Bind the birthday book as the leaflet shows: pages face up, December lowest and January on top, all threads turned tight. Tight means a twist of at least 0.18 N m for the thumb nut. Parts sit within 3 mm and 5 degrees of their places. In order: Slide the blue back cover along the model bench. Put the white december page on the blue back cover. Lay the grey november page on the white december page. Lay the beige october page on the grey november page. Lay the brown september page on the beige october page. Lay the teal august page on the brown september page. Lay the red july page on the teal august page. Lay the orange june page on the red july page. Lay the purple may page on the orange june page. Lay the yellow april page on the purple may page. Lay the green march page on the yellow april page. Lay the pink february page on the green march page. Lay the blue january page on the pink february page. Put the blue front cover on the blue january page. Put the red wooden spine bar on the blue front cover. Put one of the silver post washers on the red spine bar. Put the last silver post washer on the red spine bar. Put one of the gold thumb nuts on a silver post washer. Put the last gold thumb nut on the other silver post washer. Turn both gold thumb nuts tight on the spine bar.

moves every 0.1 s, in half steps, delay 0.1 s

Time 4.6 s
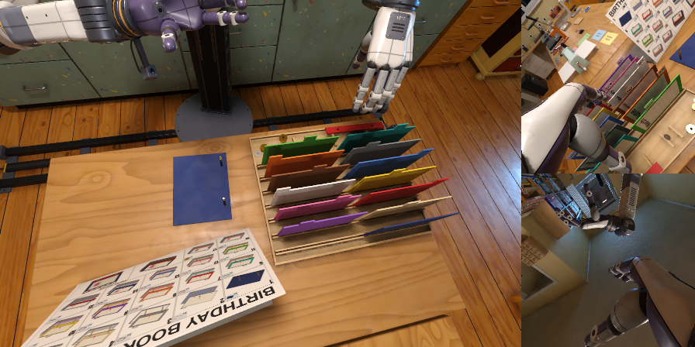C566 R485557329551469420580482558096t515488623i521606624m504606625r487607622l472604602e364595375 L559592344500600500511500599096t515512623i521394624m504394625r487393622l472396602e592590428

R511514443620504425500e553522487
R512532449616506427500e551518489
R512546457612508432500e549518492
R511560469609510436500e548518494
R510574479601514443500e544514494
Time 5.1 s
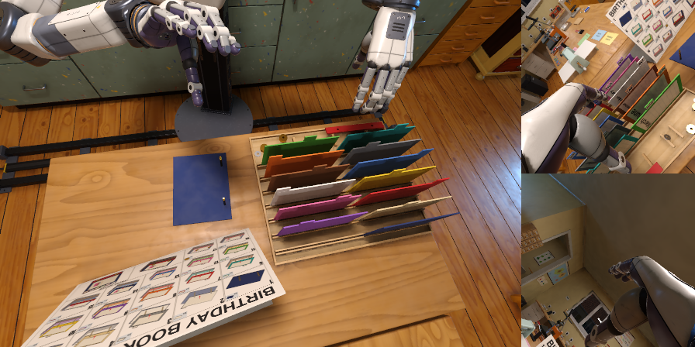C566 R488566316547531418542410490096t515488623i521606624m504606625r487607622l472604602e376600373 L559591344500600500511500599096t515512623i521394624m504394625r487393622l472396602e592590428

R509584487596520449500e540514496
R504594496591524458500e534516499
R496598504583524466500e528518503
R491600513576526473500e520518504
R488596519568526480500e517518507
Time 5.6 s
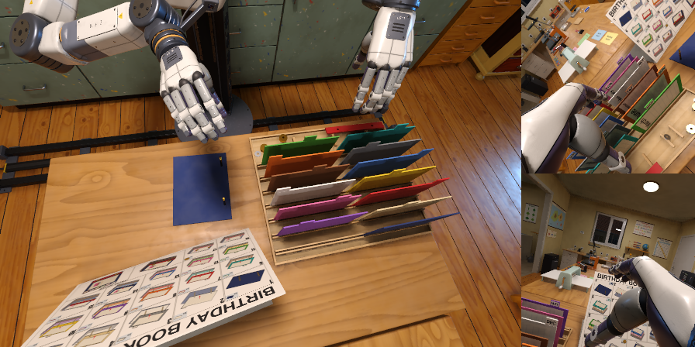C566 R489591316555567450501440420096t515488623i521606624m504606625r487607622l472604602e385605372 L559591344500600500511500599096t515512623i521394624m504394625r487393622l472396602e592590428

R486592523561524487500e515520507
R484582525553522491500e511518507
R484572527546520494500e509516507
R486558527538518497500e508512505
R490546525530514499500e508510505
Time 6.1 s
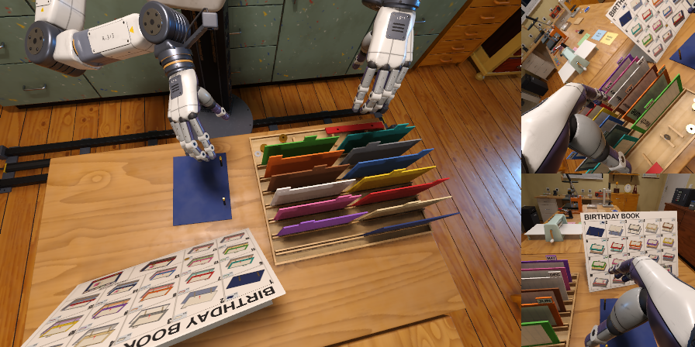C566 R485613323555580475478485404096t515488623i521606624m504606625r487607622l472604602e388610375 L559591344500600500511500599096t515512623i521394624m504394625r487393622l472396602e592590428

R492534519522510500500e506506503
R495522512516508499500e504504502
hold
R500502502
hold
